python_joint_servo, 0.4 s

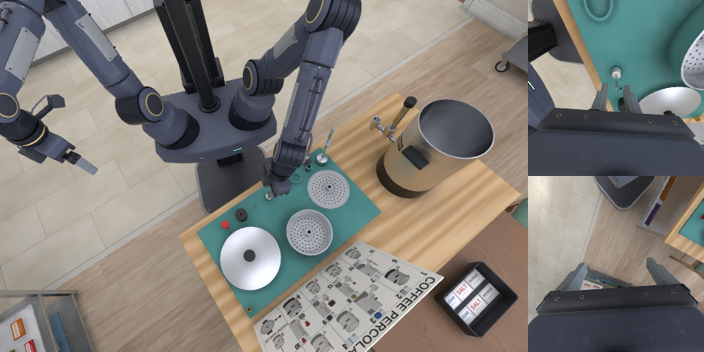R joints 23 -20 5 109 -17 85 22, 251 -360 293, 0 0 -100, 64 77 0, 110. L joints 6 26 16 118 -20 39 -63, 390 126 83, 1 -26 -97, 100 5 0, 28. Torso joints 541. Base. Camera 680 55 872, -40 8 -91, 27 96 -3
right.servo_j([0.403, -0.354, 0.091, 1.907, -0.300, 1.476, 0.391])
right.gripper.move(0.110)
left.servo_j([0.113, 0.449, 0.282, 2.065, -0.343, 0.674, -1.107])
left.gripper.move(0.028)
torso.move(0.541)
base.move(0.000, 0.000, 0.000)

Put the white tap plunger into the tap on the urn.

left.servo_j([0.113, 0.490, 0.259, 2.077, -0.371, 0.618, -1.096])
left.gripper.move(0.026)
